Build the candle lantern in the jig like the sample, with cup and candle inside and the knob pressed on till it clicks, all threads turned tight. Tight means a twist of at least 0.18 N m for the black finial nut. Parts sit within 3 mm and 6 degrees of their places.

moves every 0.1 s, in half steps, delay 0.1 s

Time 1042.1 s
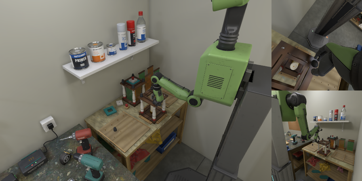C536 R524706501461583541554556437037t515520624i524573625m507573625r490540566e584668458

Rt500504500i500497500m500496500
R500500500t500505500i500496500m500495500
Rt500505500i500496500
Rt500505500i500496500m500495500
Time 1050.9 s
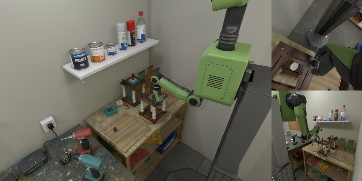C536 R524706501462583541553556436037t515521625i524572625m506573626r490540566e584668457

R498500502500500500500
hold
Rt500505500i500496500m500495500
Rt500506500m500494500
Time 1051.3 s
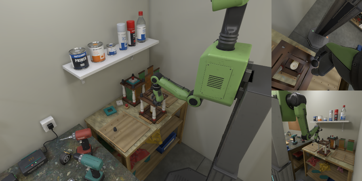C536 R524706501461583541554556437037t515521625i524572625m506573626r490540566e584668458

Rt500506500i500496501m500494500
Rt500506499i500496500m500494499
R500500500t500505500i500495500m500499500
Rt500502500i500493500
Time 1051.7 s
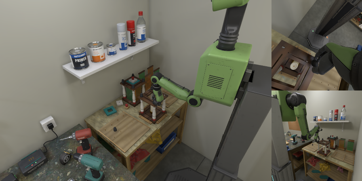C536 R524706501461583541554556437026t515527625i524568626m506568626r490540566e584668458

Rt500504499i500497499m500496499
Rt501512496i499494498m500492497r500500498
Rt502519494i498491497m500490496r500500497
Rt501515496i499493498m500492497
R500500500500506500500i499494498r500500497
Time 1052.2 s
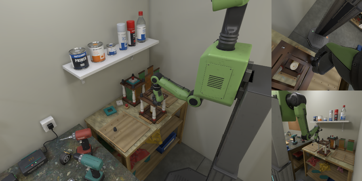C536 R524706501461583540554556437022t515529624i524565625m506567626r490540564e584668457

R496500500500534498500r500500497
R492500498498566496500t502516495m500491497
R488500497500594496500t503518494i499494498m500490496r500500497
R486500499500610498500t503520494i499493498m499489496
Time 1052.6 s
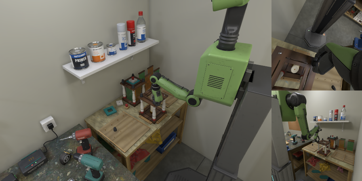C536 R524706501473584547538554425022t514529624i524564625m506567626r490540561e582667458

R486500501502616498500t503520493i498492498m499488495r500501497
R486500503502618498500
R486502505504618500500r500501498
R488502509504618500500
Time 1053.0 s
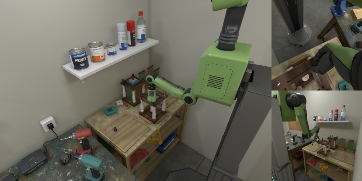C536 R523706501518584551473555421021t515529624i524564625m506567625r490541558e576665460

R491500510504618500500
R495500512504618500500t502521493m500490497r500501499
R497500514504616500500
R499500516504616500500
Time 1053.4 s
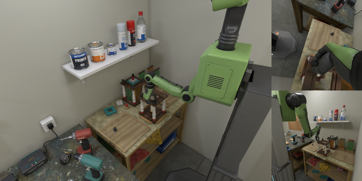C536 R522706501554583516420556478021t514528624i523563625m505566625r490542556e575664465

R503500516504618502500
R507500516504618502500
R509500514502618502500
R511500511500618500500
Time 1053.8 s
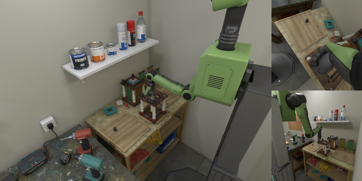C536 R522706502550584477426555539021t514528624i523563625m505566625r490542556e577664468

R512500509500618502500
R514500507500618502500
R514500503500618502500
R514500499500618502500
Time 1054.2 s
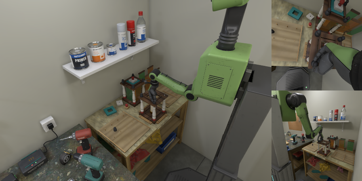C536 R523706503514585449480553582021t514529624i523563625m506566625r490542556e583666469

R512500497498618502500
R512500495498616502500t504521493r500501500
R510500492498616502500
R507500490496618502500
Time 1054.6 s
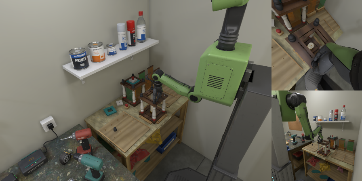C536 R524706503469584456548554569021t514529624i523563625m506566625r490542556e588667467

R503500488496618504500
R501500486498616504500
R499500488498604504500
R498502490498588504500
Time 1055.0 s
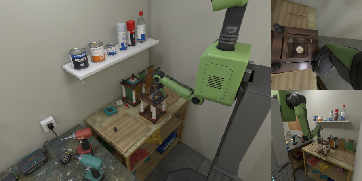C536 R525706502444583493582556510021t514529624i523563625m505566625r490543556e589669462

R496502492498552502500
R496502496498520502500
hold
hold
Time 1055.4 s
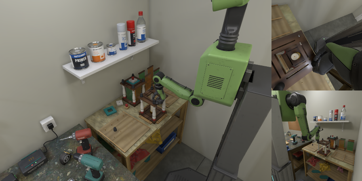C536 R525706502445582516578557475021t513529624i523563625m505566626r490543556e588669459

Rt504517495i500496499m500492497
Rt501506499i500499500m500497499
Rt500499500i500501500m500501500
Rt500498500i500502500m500502500
Rt500497500i500503500m500504500
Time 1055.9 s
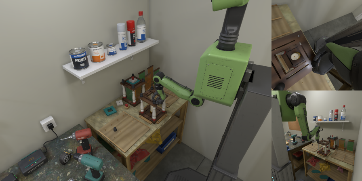C536 R525706502445582516578557475023t513527624i523564625m505567626r490543556e588669459

Rt500496500i500504500m500505500
R498500500t501494500i500508500m500505500r500498504
Ri500508500r500499505
Ri500505500m501501500r500499505
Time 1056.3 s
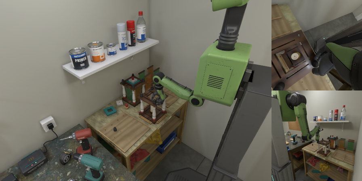C536 R524706502445582516578557476034t514522624i523570625m505572626r490542558e588669459

Rt501499500i500501500r500499506
R500500500500494500500
R500500504500466498500r500499504
R500502508502434498500
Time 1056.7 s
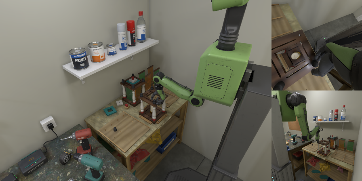C536 R524706502444582514579557479037t515520624i523573625m506573626r490541565e588669459

R499500512502406498500
R499500512502392496500
R495500512502384496500
R491500510502382498500
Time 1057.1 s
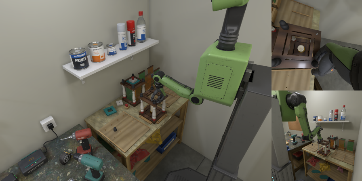C536 R524706502450583476575555535037t515520624i523573625m506573626r490540566e589668463

R490498508502382498500
R488498507502382498500
R488500503500382498500
R488500501500382498500
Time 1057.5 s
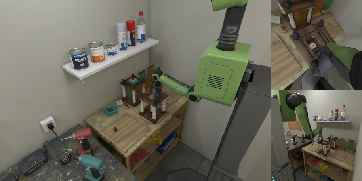C536 R523706503486584448523554581037t515520624i523573625m506573626r490540566e587667468

R488500497500384498500
R488500495500384496500
R488500493498382496500
R490500491498382498500
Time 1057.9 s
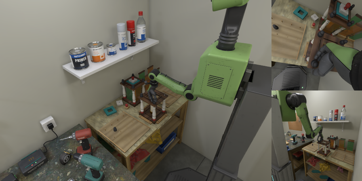C536 R523706503532584456456554571037t515520624i523573625m506573626r490540566e581665470

R491500488498382498500
R495500486498382498500
R497498484498382498500
R501500486498382498500
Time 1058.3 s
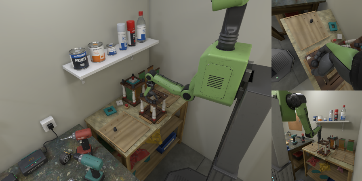C536 R522706502556583494418556513037t515520624i523573625m506573626r490540566e576664468

R503500486496384498500
R505500488496384500500
R507500490496382500500
R512500491498382500500
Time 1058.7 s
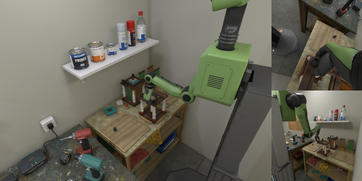C536 R522706501542583537437556446037t515520624i523573625m506573626r490540566e575664463

R514500495498382502500
R514500497498382502500
R512500501498382502500
R512500503500386502500
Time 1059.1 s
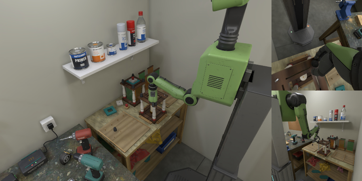C536 R523706501499584554499554416037t515520624i523573625m506573626r490540566e578666459

R512500505500396502500
R510500505502414502500
R504500506502448502500
hold
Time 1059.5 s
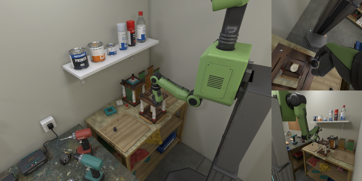C536 R524706501463583542552555435037t515520624i523573625m506573626r490540566e583668457

hold
R500500500500500500500
hold
Rt500504500i500497500m500495499
Rt500505500i500496500
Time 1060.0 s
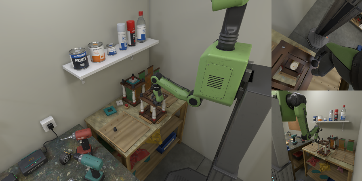C536 R524706501461583540554556437036t515521624i523572625m506572625r490540566e584668458

Rt500505500m500495500
Rt500504500i500496500m500496500
Rt500504500i500496500m500501500
Rt500504500m500501500
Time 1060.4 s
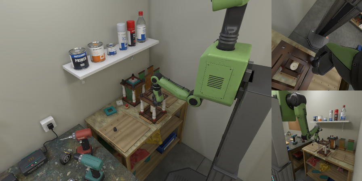C536 R524706501462583540554556437027t515526624i523568625m506568625r490540566e584668458

Rt500504500i500496500
Rt500503499i500499500m500497500
Rt501511497i499495499m500493498r500500498
Rt502519494i499491498m499490497r500500497
R498502500500506500500t502517495i499492498
R496500498500534498500t501514496i499493498m500492497r500500497
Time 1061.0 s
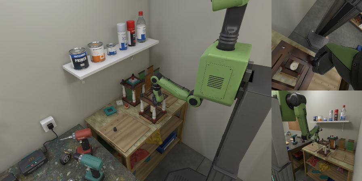C536 R524706501462583541553555436022t515529624i524565625m506567625r490541563e584668458

R492500498498566498500t501515496r500500497
R490500497500594496500t502518495i499492498m500491497
R488500499500610498500t503515496i499494499m500492498r500500497
R486502501502616498500t503514496
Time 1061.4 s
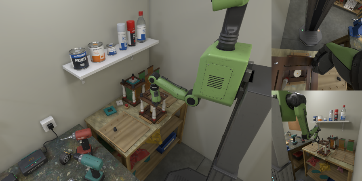C536 R524706501489584553516554417021t514529624i524564625m506567625r490541561e580667458

R486502503502618498500t503515495i499494498r500501497
R488502507504618498500t503517495i499493498m500491497
R488502509504618500500t502516495i499494498m500492497r500501498
R493502510504618500500r500501498
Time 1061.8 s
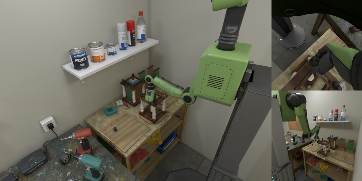C536 R522706501539583540443556440022t515529624i524564625m506566625r490542557e575665462

R495500512504618500500t502515496i499495499m500493498
R497500514504618500500t502518495r500501499
R499500514504616502500t503520494i499494498m499491497
R503500514504616502500t503516496i499496499m499493498
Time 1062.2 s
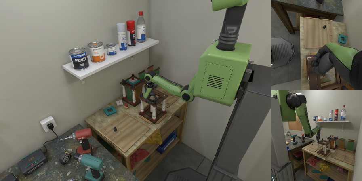C536 R522706502556583505417556496022t514528624i524563625m507566625r490543556e575664466

R505500514502618502500t504518495i499495498m500492497
R507500514502618502500t505519494i499494498m500491497
R511500511502618502500t505522493i499493498m500490496
R512500509502618502500t506522493
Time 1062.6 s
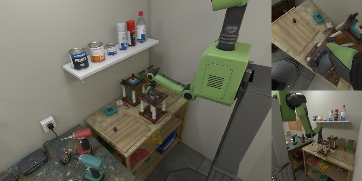C536 R522706503540584463442554560021t513529624i524563624m506567625r490543556e578665469

R514502507500618502500
R514502503500618502500
R514502501498618502500
R516502497498618500500
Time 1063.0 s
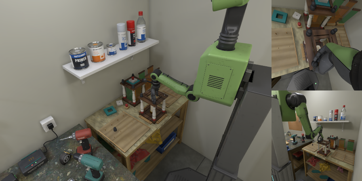C536 R523706503497585447506553585020t511529624i524562624m507567625r490543556e585666469

R516504493498618500500t509521493m499488496
R515506489496618500500
R511508485496618500500t505514496i499499500m499490497
R507508484496618502500t502507498i499502500m500493498r500500501
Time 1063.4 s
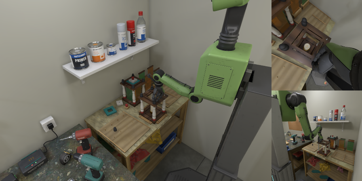C536 R524705503456584468566555551015t518533623i523560624m506566625r490543556e588668466

R505510480494616502500t498501500i500505501m500495498r500499503
R499508480496606502500t496500500i501504501m500495499r500499504
R495506482496588502500
R495506488496552502500t496504499m499497499r500499503
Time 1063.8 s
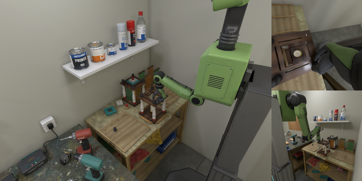C536 R525706502443582508581557488020t519530624i523563625m507566625r490542559e589669461

R494504494498518500500
R494504496
Rm500496499
Rt499504499m500497500
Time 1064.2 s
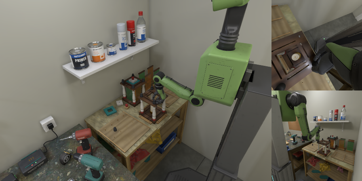C536 R525706502445582516578557476021t517529624i524564625m507567625r490541561e588669460

Rt500501500m500499500
Rt500499500i500501500m500501500
Rt499498500i500502500m500502500
Rt499497500i500504500m500503500
Rt499496500i500505500m500504500
Rt499493500i500509500m500506500r500500502
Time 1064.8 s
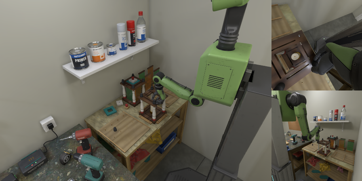C536 R524706502445582516579557476027t517526624i524567625m507570625r490541561e588669459

Rt498494500i500508500m500503500r500499504
Ri500505500
Rr500500503
R500500500500498500500
